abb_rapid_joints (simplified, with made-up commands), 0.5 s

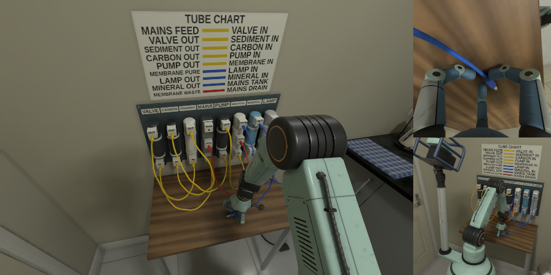R joints 3 37 115 21 19 -145, 429 4 806, 4 11 -99, -54 84 7, 26, tips 0 -21 133, 19 10 132, -18 11 133. Torso joints 281. Base. Head -8 36. Camera 59 197 1547, 80 -11 -59, -14 -99 0
MoveAbsJ [3.0,36.9,115.4,20.7,19.4,-145.3], v10, fine, tool0;
g_MoveTo 26.4;
Set_thumb [0.0,-21.2,132.6];
Set_index [18.7,10.4,132.2];
Set_middle [-18.1,10.7,132.8];
Set_torso [280.8];
Set_base [0.0,0.0,0.0];
Set_head [-8.1,36.0];

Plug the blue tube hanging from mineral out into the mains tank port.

MoveAbsJ [2.8,36.8,115.6,20.7,19.2,-145.2], v10, fine, tool0;
g_MoveTo 16.5;
Set_thumb [0.0,-16.2,132.6];
Set_index [14.7,8.4,132.2];
Set_middle [-14.1,7.7,132.8];
Set_head [-8.0,36.0];
